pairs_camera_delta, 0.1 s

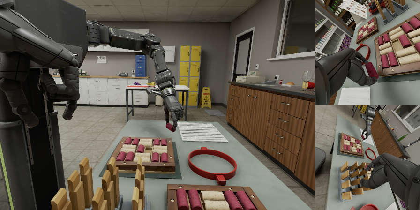R -140 13 210, -1 98 21, 64 -15 75, 15, tips 12 20 104, 13 60 105, 5 36 62, -9 34 55, -18 32 50. L 55 80 649, -1 98 21, -40 -19 90, 29, tips 13 -11 104, 12 -67 105, 5 -38 53, -8 -35 47, -18 -35 43. Base. Camera 301, 2 -98 -21

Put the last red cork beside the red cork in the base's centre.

R: grip=-1 thumb thumb_x=+0 thumb_y=+0 thumb_z=+0 index index_x=+0 index_y=+0 index_z=+0 middle middle_x=+0 middle_y=+0 middle_z=+0 ring ring_x=+0 ring_y=+0 ring_z=+0 little little_x=+1 little_y=+0 little_z=-1 | L: position x=-48 y=+11 z=-52 rotation rx=+0.1 ry=+14.1 rz=+3.5 grip=-16 thumb thumb_x=+1 thumb_y=-16 thumb_z=-3 index index_x=+2 index_y=+15 index_z=-3 middle middle_x=+0 middle_y=+0 middle_z=+1 ring ring_x=-1 ring_y=+0 ring_z=+0 little little_x=+0 little_y=+0 little_z=+0 | base forward=+0 left=+0 turn_left=+0.0
